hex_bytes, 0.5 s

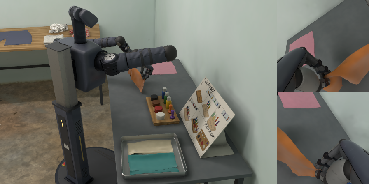R 39 931 1804, -7 100 -4, 80 8 60, 0, tips 17 33 124, 24 45 124, 6 43 124, -10 43 56, -22 42 51. L -49 917 1973, -7 100 -3, -94 -7 -33, 0, tips 15 -34 125, 25 -49 125, 8 -49 126, -10 -43 56, -22 -42 51. Base. Camera 1070, -1 50 86, 100 1 0

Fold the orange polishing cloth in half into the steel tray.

7D58D38BF88C816800FFF8008008008008008008008008008008008008008008007CE6BD9407728147FEFFF800800800800800800800800800800800800800800800800800800
